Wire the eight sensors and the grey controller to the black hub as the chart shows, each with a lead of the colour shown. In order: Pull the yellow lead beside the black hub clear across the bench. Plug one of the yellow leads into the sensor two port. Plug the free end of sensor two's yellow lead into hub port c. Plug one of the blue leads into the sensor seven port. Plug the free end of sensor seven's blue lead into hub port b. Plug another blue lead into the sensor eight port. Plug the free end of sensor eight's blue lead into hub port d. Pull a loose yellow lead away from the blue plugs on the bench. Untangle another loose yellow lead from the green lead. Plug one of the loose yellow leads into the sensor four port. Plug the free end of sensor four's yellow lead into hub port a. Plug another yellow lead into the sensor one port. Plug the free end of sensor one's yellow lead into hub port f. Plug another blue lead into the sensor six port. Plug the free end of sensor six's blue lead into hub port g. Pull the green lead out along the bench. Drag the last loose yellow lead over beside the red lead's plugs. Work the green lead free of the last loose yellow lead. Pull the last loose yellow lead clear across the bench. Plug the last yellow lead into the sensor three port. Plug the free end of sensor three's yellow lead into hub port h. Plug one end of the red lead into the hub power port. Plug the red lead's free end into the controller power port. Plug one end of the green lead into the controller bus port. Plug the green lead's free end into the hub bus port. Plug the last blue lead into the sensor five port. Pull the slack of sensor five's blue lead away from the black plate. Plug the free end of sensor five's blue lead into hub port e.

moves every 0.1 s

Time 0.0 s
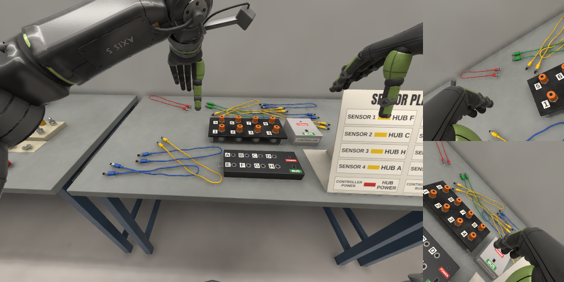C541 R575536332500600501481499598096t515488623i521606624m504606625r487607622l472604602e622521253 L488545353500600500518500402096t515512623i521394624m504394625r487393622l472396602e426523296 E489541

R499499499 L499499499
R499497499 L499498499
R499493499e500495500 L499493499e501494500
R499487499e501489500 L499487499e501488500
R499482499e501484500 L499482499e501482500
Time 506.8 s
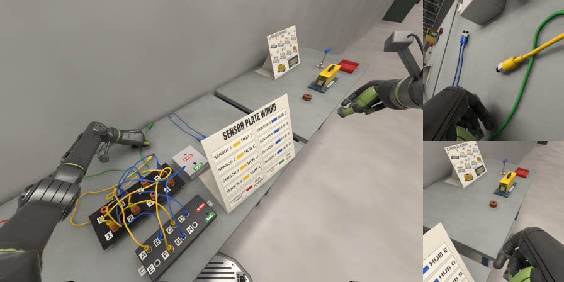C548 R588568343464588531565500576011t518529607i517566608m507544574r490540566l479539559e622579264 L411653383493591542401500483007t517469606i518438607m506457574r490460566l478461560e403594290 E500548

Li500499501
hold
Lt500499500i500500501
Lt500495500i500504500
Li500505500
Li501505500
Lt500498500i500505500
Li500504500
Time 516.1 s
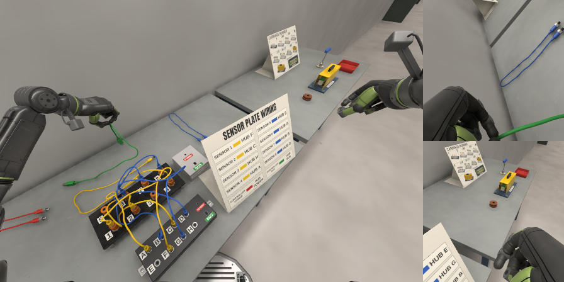C548 R588568343464588530565500576011t518529607i517566608m507544574r490540566l479539559e622579264 L401602369486596523439511421000t517464607i519451608m507456566r490458559l479460554e379584271 E500548

L489499492498483495500
L488499492498483496500
L488498493498483496500
L488498492498482496500
L488499492498482496500
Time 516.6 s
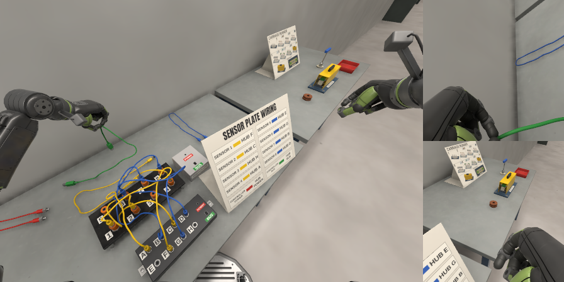C548 R588568343464588530565500576011t518529607i517566608m507544574r490540566l479539559e622579264 L395602365488598515470511405000t517464607i519451608m507456566r490458559l479460554e377583266 E500548

L488499492498483496500
L488499492498483496500
L488499492498483496500
L488498492498483496500
L488498492498483496500
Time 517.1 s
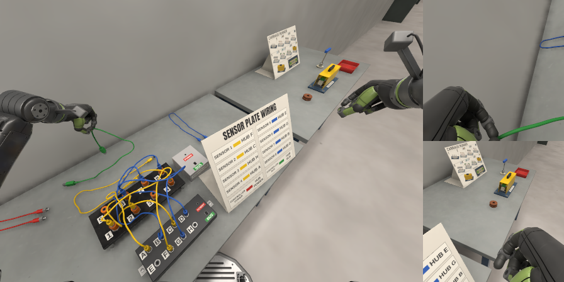C548 R588568343464588530565500576011t518529607i517566608m507544574r490540566l479539559e622579264 L388602361493599508503509400000t517464607i519451608m507456566r490458559l479460554e375583263 E500548

L488500491498483496500
L488501492498483495500
L489502493498483495500
L491509493498483496500
L494517494498484496500
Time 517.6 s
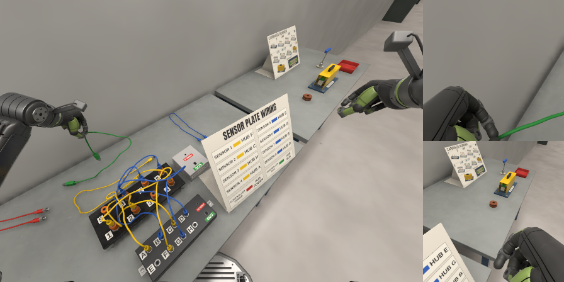C548 R588568344464588531565500576011t518529607i517566608m507544574r490540566l479539559e622579265 L382606357500600503535503406000t517464607i519451608m507456566r490458559l479460554e375584262 E500548

L502530500498487497500
L511541505499490498500
L519545509
L523543511500499500500
L526542512
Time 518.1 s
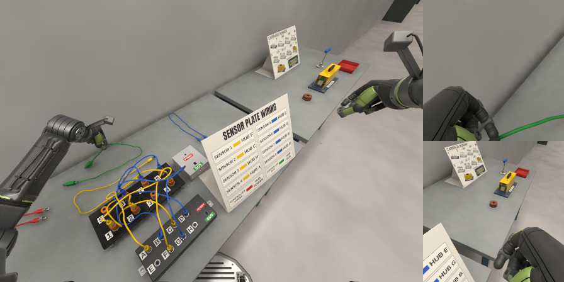C548 R588568344464588530565500576011t518529607i517566608m507544574r490540566l479539559e622579265 L391628361503600502546500411000t517464607i519451608m507456566r490458559l479460554e382594264 E500548

L526542512
L525542512
L524540511
L519532509t501496498i501505497
L513523506t501495497m500500499r500500499l500499499
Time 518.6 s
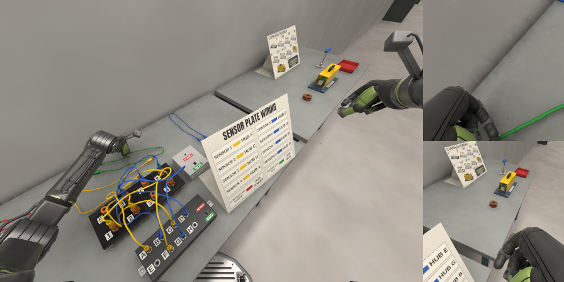C548 R588568343464588530565500576011t518529607i517566608m507544574r490540566l479539559e621579264 L403649368503600502546500411000t517464607i519451608m507456566r490458559l479460553e394604269 E500548

L506512502t501496498m500500498r500500498
Li501504497m500500499r500500499
Lm500500501r500500501l501500500
Ll501501501
hold
L500499500
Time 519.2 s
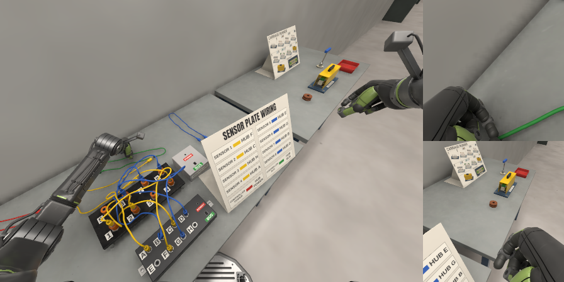C548 R588568343464588531565500576011t518529607i517566608m507544574r490540566l479539559e622579264 L404651368503600502546500411000t517464607i520451608m507456566r490458559l479460553e396606270 E500548

Lt501499501i500501501m500500501r500500501l500500501
Lt500509510i497487511m500501504r500501503l500500502
Lt499522515i496467516m499501507r500501505l501502503
Lt498526513i496463513m499500507r500500504l501502503
Lt498522507i498470506r500500502l500501503
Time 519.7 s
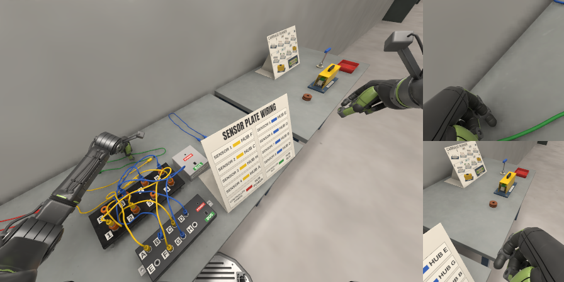C548 R588568344464588531565500576011t518529607i517566608m507544574r490540566l479539559e621579265 L404650369503600503546501411031t516485622i516422624m506456574r490459564l479462557e395606271 E500548

Lt498516503i498476502r500500502
Lt498514501
Lt498514500i500499500l500500501
Lt499513500i501506500r500501501
hold
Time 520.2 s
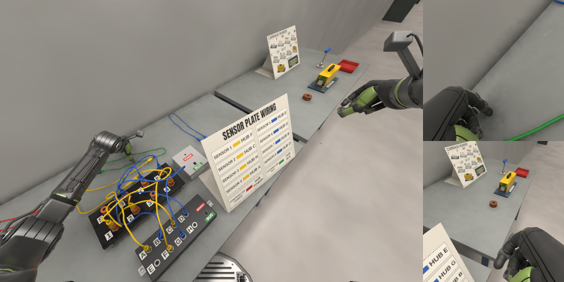C548 R588568344464588531565500576011t518529607i517566608m507544574r490540566l479539559e621579265 L404650369503600502546500411055t514501624i515407625m506456575r490460566l478462559e395605271 E500548

hold
Lt500501500i500505501
Lt501492501i500509501m500500499r500500499l501499500
Lt501487501i501513501m501500497r500500497l501499498
Lt501485501i501514500
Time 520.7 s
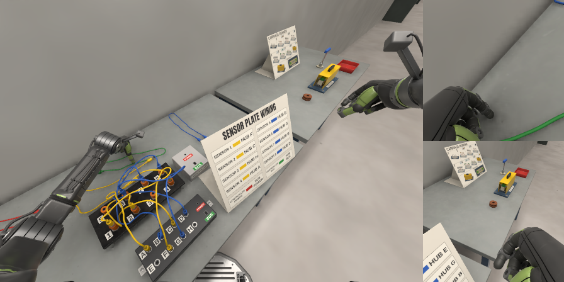C548 R588568344464588531565500576011t518529607i517566608m507544574r490540566l479539559e621579265 L404649369503600503546501411049t515499625i515414625m506456573r490460564l479461558e395605271 E500548

Li501511500m500500497r500500497l501500497
L499503497t501489501i501507499m500500497r500500497
L499491498t501489500i500505498m500500497r500500497l500500498
L498475497i500503497m500500497r500500497l500500498
L496459494501502500500t500495500i500501497m500500497r500500497l500500498
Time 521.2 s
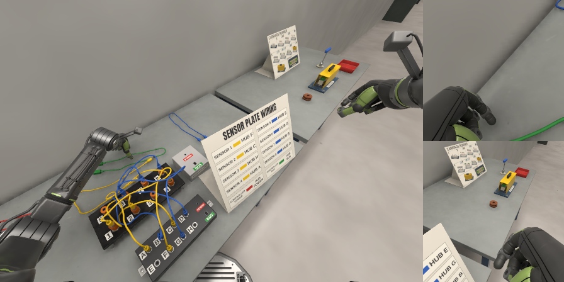C548 R588568344464588530565500576011t518529607i517566608m507544574r490540566l479539559e622579264 L404643368503600502546500411031t516486625i516424623m506456568r490460560l479461554e394604270 E500548

L493453487500505500500t500498500i500500497m500500497r500499497l500499498e479482494
L493466484500507500500t500507496i500498487m500501507r500500507l500500506e479483491
L496485490t501501488i500500486
L499498497t500498483i500502490
Lt500494486i501507497m500499502
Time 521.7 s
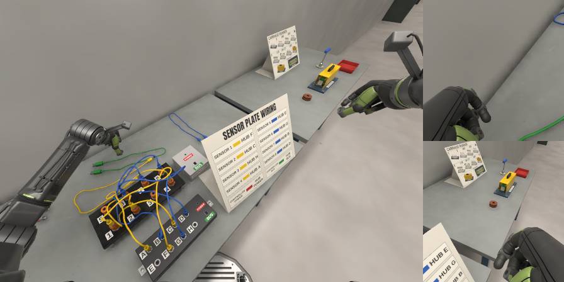C548 R588568344464588531565500576011t518529607i517566608m507544574r490540566l479539559e622579265 L401631364503600502539501408028t516485611i516426608m506457574r490460566l479461560e387598267 E500548

Lt500491492i501512500
Lt501491497i501510500
Lt501489499
Lt501492500
L496491493500503500500
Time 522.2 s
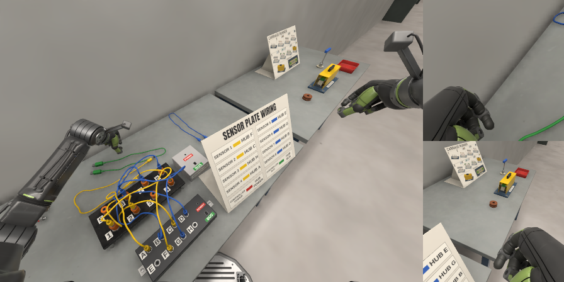C548 R588568343464588531565500576011t518529607i517566608m507544574r490540566l479539559e622579264 L401631363503600502539501408009t517471606i518437608m506456574r490460566l479461560e387598267 E500548

L491479485500509500500t499504500i500502500r500500499l500500499
L486476475500514500500t500502499i501505498m500500498r500499498l500500498
L483480467500516500500t500501500i500501500m499500500r500499500l500501500
L482488463500517500500t500497499i500501499m500500499r499500500l501500500
L482494462499518500500t500496500i499497501m500500501r500500501l500500501
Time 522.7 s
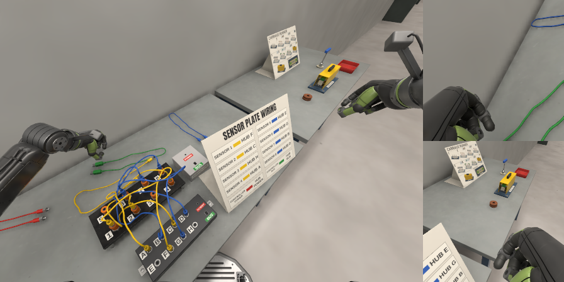C548 R588568343464588531565500576011t518529607i517566608m507544574r490540566l479539559e622579265 L393622348502600501512501401008t517471606i518439607m506456573r490460566l479461559e374587252 E500548

L482498464499518500500t500499500i500501500
L484499467500517500500t500497499i500503499m500500498r500500498l500500498e487473465
L486500467500516500500t500499500i500499500m500500501r499500500l501500500e497494467
L484502465500517501500m500500501r500500501l500500501e503507467
L482506463499517501500l500500501
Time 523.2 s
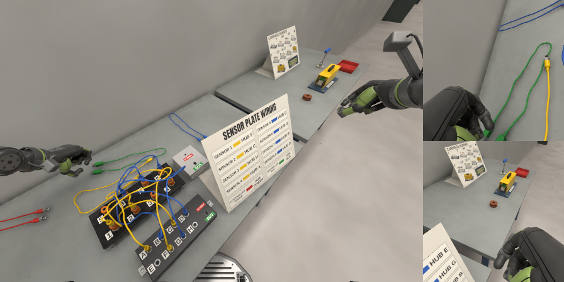C548 R588568344464588530565500576011t518529607i517566608m507544574r490540566l479539559e622579265 L384623329501600501479501402006t517468606i518438607m506457574r490460566l479461560e368578232 E500548

L481512462499517500500
L482519462499518500500
L482526463499518501500
L485529468499516501500
L491527479500510500500
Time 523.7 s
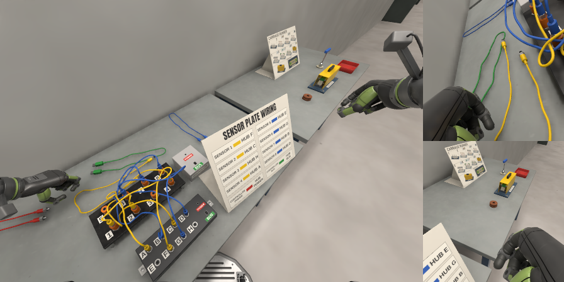C548 R588568344464588531565500576011t518529607i517566608m507544574r490540566l479539559e622579265 L375635311500600501451501413006t517469606i518438607m506456574r490460566l479461560e374586219 E500548

L496521490500504500500
L499510497
hold
hold
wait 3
L501499500
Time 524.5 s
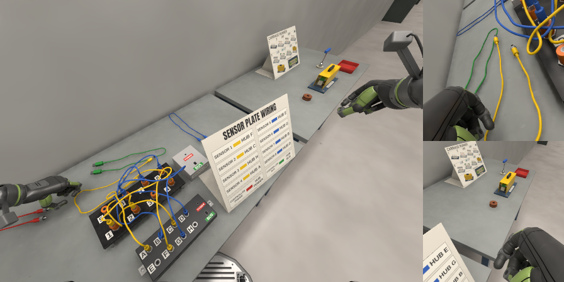C548 R588568344464588531565500576011t518529607i517566608m507544574r490540566l479539559e622579265 L374639310500600500450501414006t517469606i518438607m506456574r490460566l479461560e376588218 E500548

hold
L501499500
hold
hold
L499508498500502500500
L497518496500503501500
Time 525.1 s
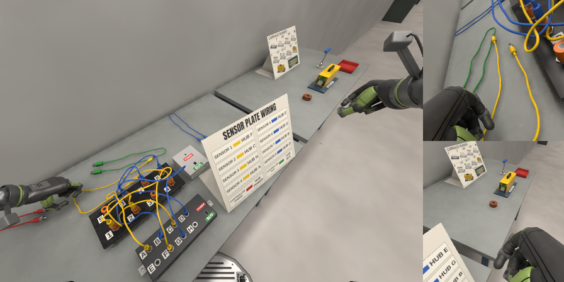C548 R588568344464588531565500576011t518529607i517566608m507544574r490540566l479539559e622579265 L374642309500600500448500415006t517469606i518438607m506456574r490460566l479461560e376589218 E500548

L496524494500504501500
L496526494499504500500
L498520496
L499511498
L500505499
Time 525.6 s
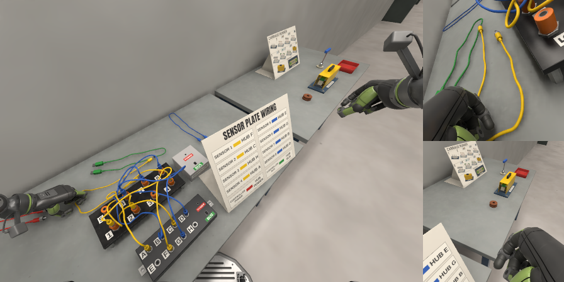C548 R588568344464588531565500576011t518529607i517566608m507544574r490540566l479539559e622579265 L372652308500600499445499417006t517469606i518438607m506456574r490460566l479461560e378592219 E500548

hold
hold
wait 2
L500501499501500500500
L500503499
L500504499
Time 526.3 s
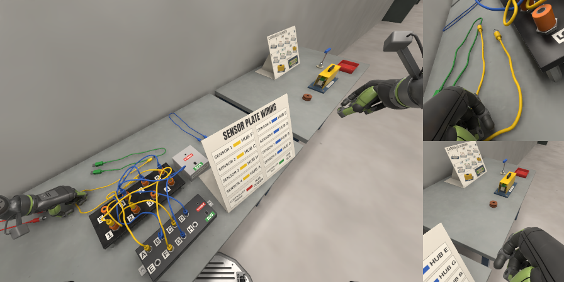C548 R588568344464588531565500576011t518529607i517566608m507544574r490540566l479539559e622579265 L372654308500600500445500417006t517469606i518438607m506456574r490460566l479461560e378593219 E500548

L500503500
L500503500
L500499499
Li499499502
hold
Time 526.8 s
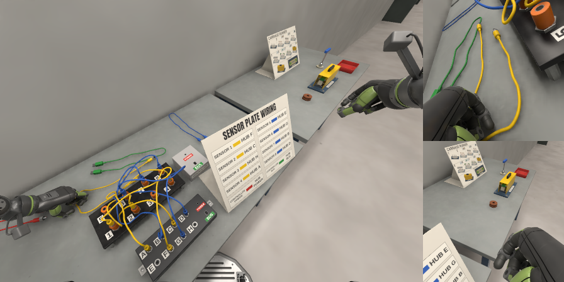C548 R588568344464588531565500576011t518529607i517566608m507544574r490540566l479539559e622579265 L372654308500600500445500417006t517469606i518438607m506456574r490460566l479461560e378593219 E500548

hold
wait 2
Lt500496500i500505500
hold
Lt500496500i500505500
Li500505500
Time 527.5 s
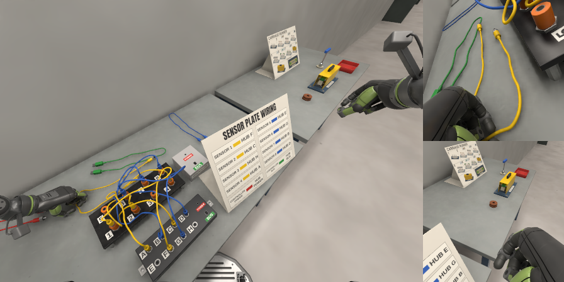C548 R588568344464588531565500576011t518529607i517566608m507544574r490540566l479539559e622579265 L372654308500600500445500417000t517465606i518443608m506457574r490460566l479461560e378593219 E500548

Lt500498500i500505500
Li500505500
Lt500503501i500505500
Lt500504500i500504499
Li501504499
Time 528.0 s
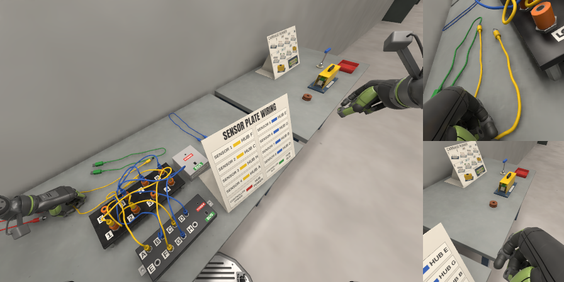C548 R588568344464588531565500576011t518529607i517566608m507544574r490540566l479539559e622579265 L372654308500600500445500417000t517466606i519450607m506457574r490460566l479461560e378593219 E500548

Lt500498499i500501499r500500499
Lt501494499i501502499m500500498r500500498l500500498
Lt501492498i501504498m500500497r500500497l501500497
Lt501493497i501505497m500500497r500500497
Lt501493497m500500497r500500497l501499497
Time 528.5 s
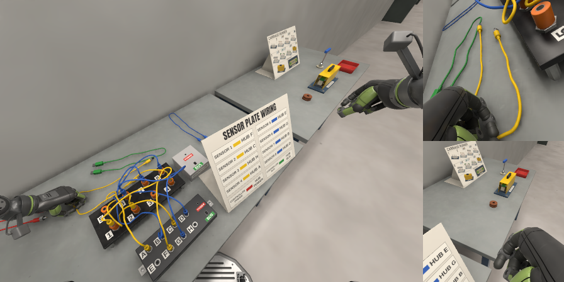C548 R588568344464588531565500576011t518529607i517566608m507544574r490540566l479539559e622579265 L372654308500600500445500417000t517464606i520450607m506456571r490460563l479461557e378593219 E500548

L501500500t501493497m500500497r500500497
L501499500m500500497r500500497l500500498
L501495500i500506497m500500497r500500497l500500498
L500491500m500500497l500500498
L500487500t501492496i501506496m500500497r499499497l500499498
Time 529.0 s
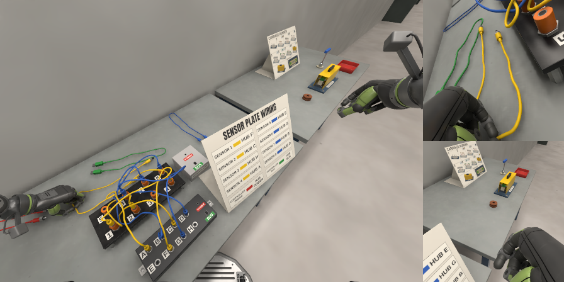C548 R588568344464588531565500576011t518529607i517566608m507544574r490540566l479539559e622579265 L372652308500600500445500417000t517464607i519450608m506456566r491460559l479460553e378593219 E500548

L501487499m500500497l500499498
L500489499
L500492500m500499498r500499499l500499499
hold
Lm500499499r500498499
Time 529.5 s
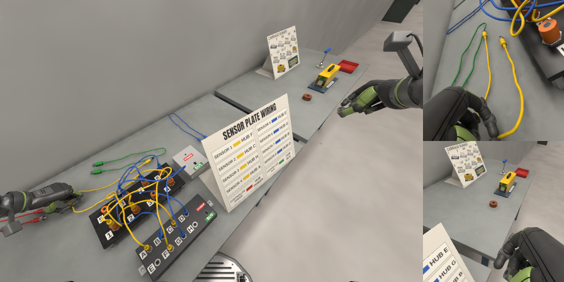C548 R588568344464588531565500576011t518529607i517566608m507544574r490540566l479539559e622579265 L372648308500600500445500417000t518464607i521450608m506455563r490457556l478458551e377591218 E500548

hold
hold
L496499494
L490499487
L485499479500499500500
L480499475
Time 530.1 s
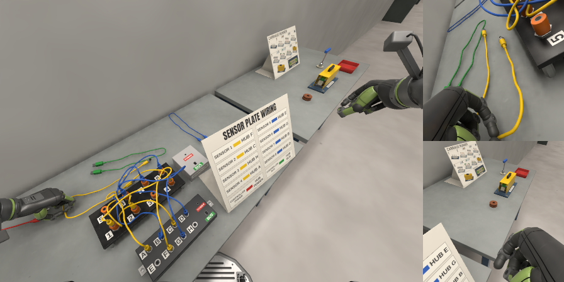C548 R588568344464588531565500576011t518529607i517566608m507544574r490540566l479539559e622579265 L367648301500600500445500416000t518464607i521450608m506455563r490457556l478458551e378591215 E500548

L478499473500499500500
L478499473500499500500
L478499473500499500500
L479499473500499500500
L478499473
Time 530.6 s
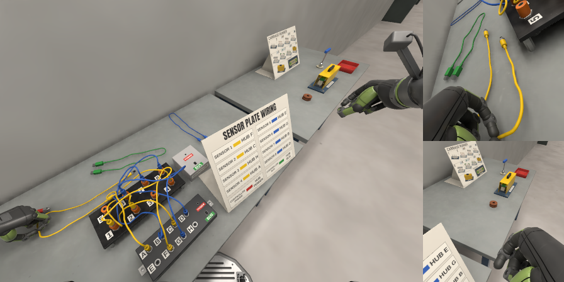C548 R588568344464588531565500576011t518529607i517566608m507544574r490540566l479539559e622579265 L355648287500600501447501415000t518464607i521450608m506455563r490457556l478458551e381591208 E500548

L478499474499499500500
L478500474499498500500
L478500473
L479499473500499500500
L479498474500499500500e498493496
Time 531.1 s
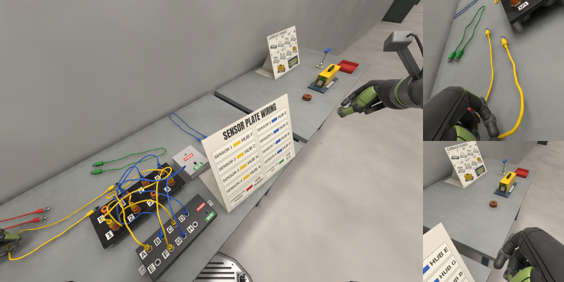C548 R588568344464588531565500576011t518529607i517566608m507544574r490540566l479539559e622579265 L343648272500600501449501414000t518464607i521450608m506455563r490457556l478458551e382589205 E500548

L478499474e497492498
L478499474499499501500e496494500
L478500474499498500500e497494501
L478500474
L479501473500499500500
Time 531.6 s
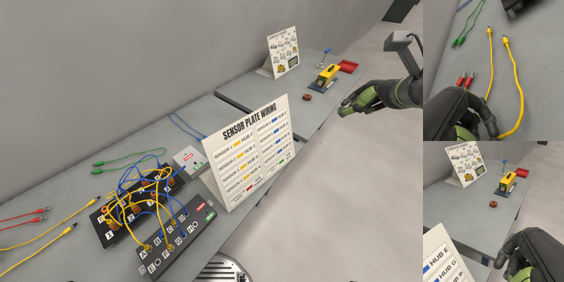C548 R588568344464588531565500576011t518529607i517566608m507544574r490540566l479539559e622579265 L330648258501600501451501413000t518464607i521450608m506455563r490457556l478458551e380586205 E500548

L480503475
L486507483
L493510493499500501500
L498507498
hold
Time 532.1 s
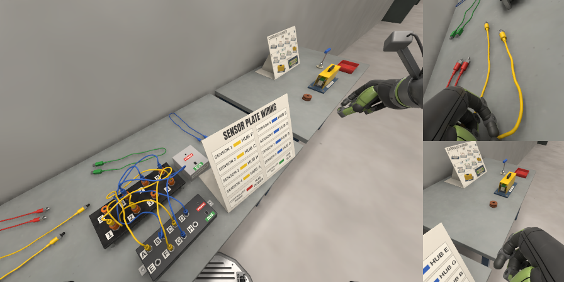C548 R588568344464588531565500576011t518529607i517566608m507544574r490540566l479539559e622579265 L325652251500600501452501413000t518464607i521450608m506455563r490457556l478458551e377585210 E500548

hold
hold
Lt501494497i500505497m500500501
L501499500t500500499i499497499m500501505r500502503l501502502
Lt500507499i498488500m500501509r500501505l500501504
Lt500509501i498484500m500499508r500502506l500502505
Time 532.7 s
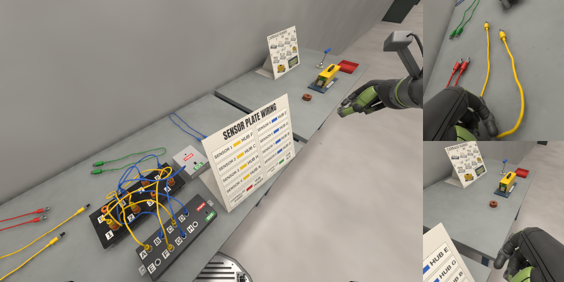C548 R588568344464588531565500576011t518529607i517566608m507544574r490540566l479539559e622579265 L325652251500600500452500413000t518465606i520446607m506456568r490459559l479460553e377585209 E500548

Lt500509502i497487501m500500506
Lt500504500r500500502l500500502
Lm500501502r500500502l501500502
Lr500500502
Lr500500502l500500502
Lr500500502l500500502
hold
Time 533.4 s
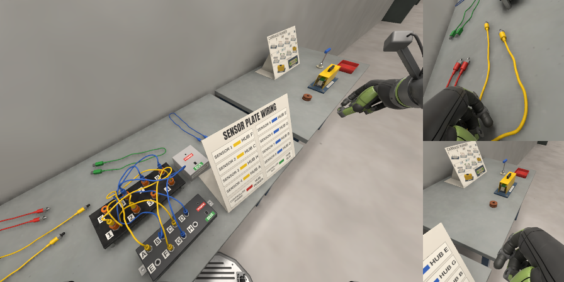C548 R588568344464588531565500576011t518529607i517566608m507544574r490540566l479539559e622579265 L325652251500600500452500413013t518473606i517433608m506456574r490459565l478461559e377585209 E500548

hold
L501500500t499499500i500501500
L501502500t500496499i501504499m500500499r500500499l501500499
L501503500t500499500i500501500m499500500r500501500l501500500
L500503500t500497499i500503499m500500499r500500499l500500499
L500503500t500501500i500501500m500500501r500500501l500500501
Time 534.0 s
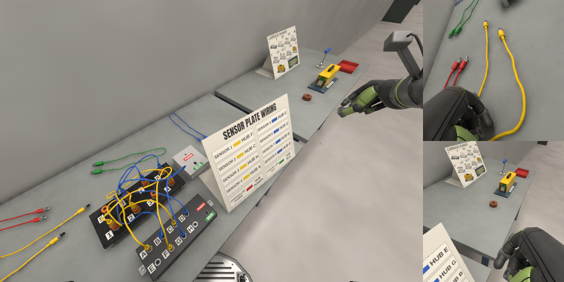C548 R588568344464588531565500576011t518529607i517566608m507544574r490540566l479539559e622579265 L325654251500600500452500412009t517471606i518435608m506457574r490460565l479461559e377586210 E500548

L501503500t500499500i500503499m500500499r500500499l500500499
L501503500t500501500i500501500m500500501r500500501l500500501
L501504500t500498499i500503499m500500499r500500499l500500499
L500498499t501495499i501504499m500500497r500500497l501500497
L500498499t501495499i501504499
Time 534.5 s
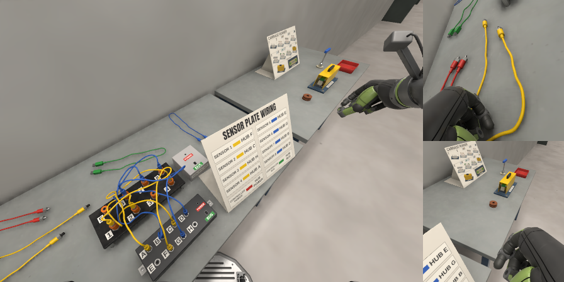C548 R588568344464588531565500576011t518529607i517566608m507544574r490540566l479539559e622579265 L325655251500600500452500412005t517468605i518439606m506457572r490460564l479461558e377586211 E500548

Lt501495499i501504499m500500497r500500497
Lm500500497r500500497l501500498
Lt500497499m500500497l500500498
Lm500500497r500500497l500500498
Lt499499503i499502503m500500506r500500506l500500505
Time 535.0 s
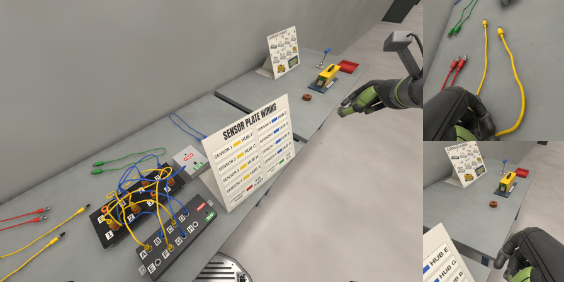C548 R588568344464588531565500576011t518529607i517566608m507544574r490540566l479539559e622579265 L325655251500600500452500413000t518462604i519443605m506457567r490460560l479461554e377586211 E500548

Lt499499503
Lt499498502i500503502
Lt500496500i501504500l500500501
Lt500496500i501505500
Lt500496500
Lt500500499i500501499
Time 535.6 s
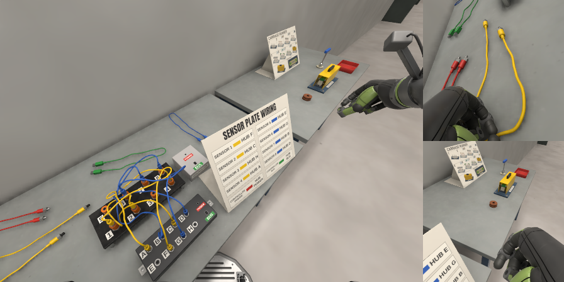C548 R588568344464588531565500576011t518529607i517566608m507544574r490540566l479539559e622579265 L325654252500600501452500413000t518460608i519446609m506457574r490460566l479461560e377586211 E500548

Lt500497498i500504498r500500499
Lt501494496i501506496m500500497r500500497l500500498
Lt501492496i501507496l501500497
Lm500500497r500500497
Lm500500497r500500497l501499497
Lm500500497r500500497
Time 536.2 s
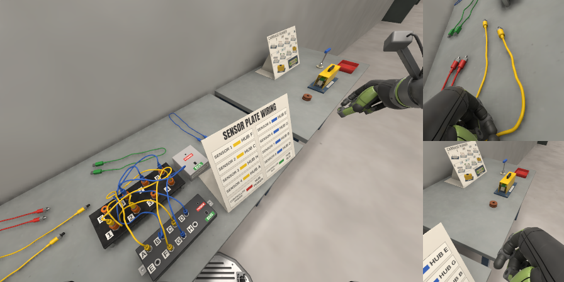C548 R588568344464588531565500576011t518529607i517566608m507544574r490540566l479539559e622579265 L325654251500600500452500413000t517460607i519447608m506457570r491460562l479461556e377586211 E500548

Lm500500497r500500497l500500498
Lm500500497r500500497l500500498
Lm500500497l500500498
Lm500500497r499499498l500499498
L501496499m500500497r499499498l500499498
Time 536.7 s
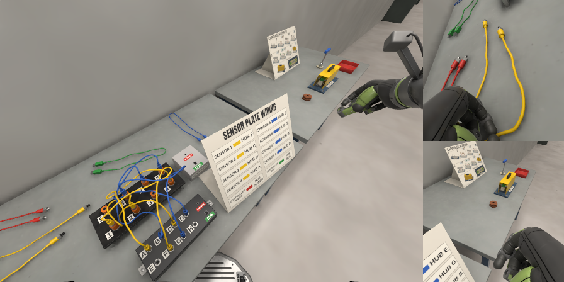C548 R588568344464588531565500576011t518529607i517566608m507544574r490540566l479539559e622579265 L325654251500600500452500413000t517460607i519447608m507456565r490460558l479460553e377586211 E500548

L501490499m500499498
L505487495500497500500r500499499l500499499
L512487487500493500500m500499499
L517490479500491500500r500498499
L519493477501490500500e527509467
